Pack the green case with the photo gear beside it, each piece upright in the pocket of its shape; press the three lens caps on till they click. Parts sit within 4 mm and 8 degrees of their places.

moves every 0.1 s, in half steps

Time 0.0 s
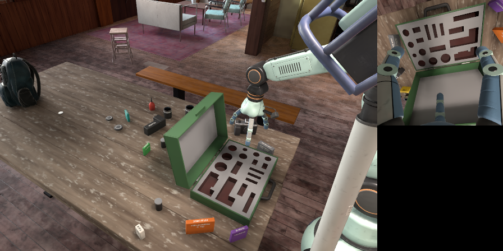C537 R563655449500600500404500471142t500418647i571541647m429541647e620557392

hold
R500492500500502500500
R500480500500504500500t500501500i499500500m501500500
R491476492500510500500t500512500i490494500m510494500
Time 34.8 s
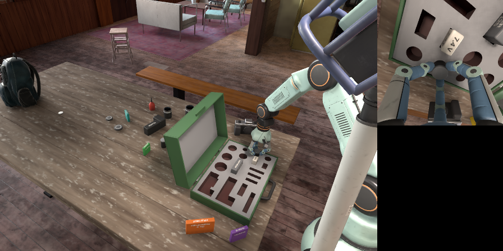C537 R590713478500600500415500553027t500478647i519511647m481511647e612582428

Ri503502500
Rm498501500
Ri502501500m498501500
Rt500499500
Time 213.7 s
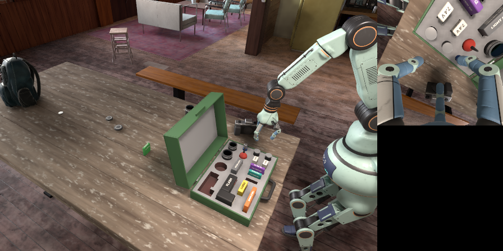C537 R594691489499600501406498535074t500455646i539523647m461522647e652564474

R508494622502488499500
R505500621502488499500
R503504621501486497500
R501512622501484497500
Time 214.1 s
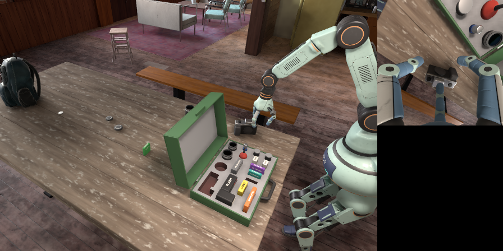C537 R596690515499600500403499525074t500455646i539523647m461522647e650567484

R497522617502482499500
R496530594502484499500
R495536567502488499500
R496538537502492499500
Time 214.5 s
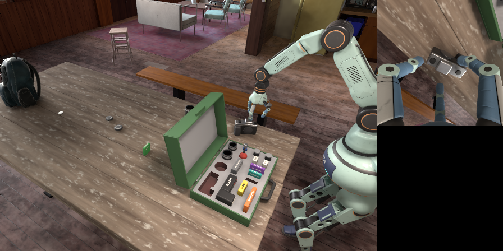C537 R596696536500600499401500514074t500455646i539523647m461522647e645574496

R498534513502496499500
R499520503
R500508500
hold
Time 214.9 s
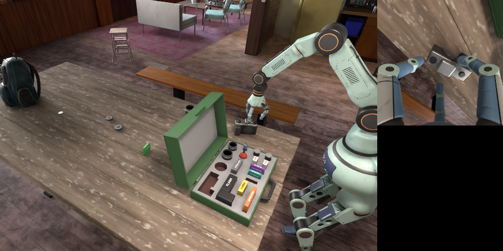C537 R595701538500600500401500512074t500455646i539523647m461522647e643577498

hold
R501512497
R503524497
R501536497
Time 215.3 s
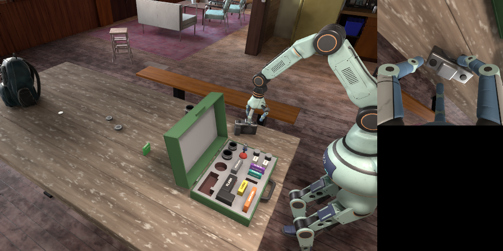C537 R596705537500600500401500512074t500455646i539523647m461522647e642578499

R499542498
R500542500
R500538500
R500528500
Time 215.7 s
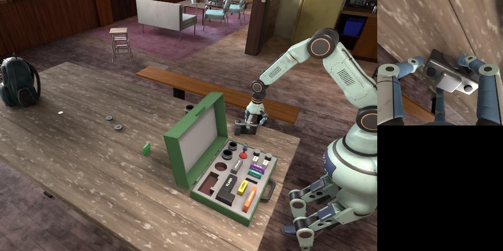C537 R596712537500600500401500512074t500455646i539523647m461522647e638583501

R500520500
R500512500
hold
hold
Rt500505501i496498500m505498500
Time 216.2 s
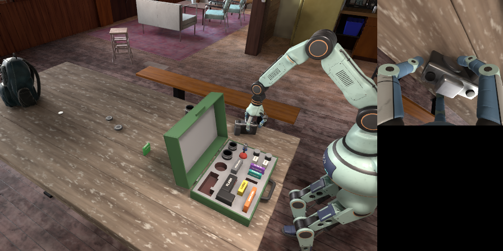C537 R596715537500600500401500512074t500455646i539523647m461522647e637584502

hold
Rt500505500i496498500m505497500
Rt500506500i496497500m505497500
Rt500506500i496497500m505497500
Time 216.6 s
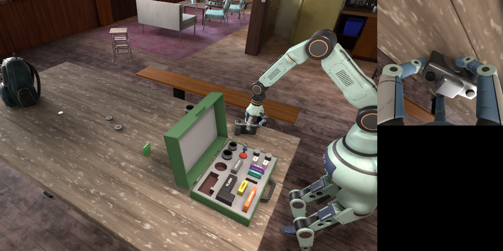C537 R596715537500600500401500512062t500462647i535520647m467519647e637584502

Rt500505500i496497500m505497500
Rt500500499i495498500m501500500
Ri495498500
Ri495498500
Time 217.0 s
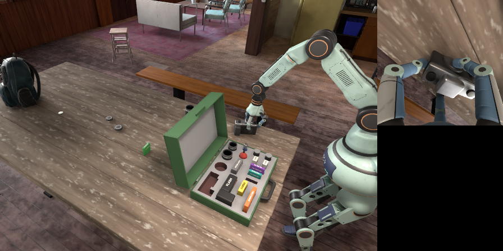C537 R596715537500600500401500512057t500463646i530517647m468519647e637584502

Rt500505499i494497498m507496498
Rt500515496i483490493m519489493
Rt500524492i472484486m530483486
Rt500525491i470483484m532482484
Ri470485484m532484484
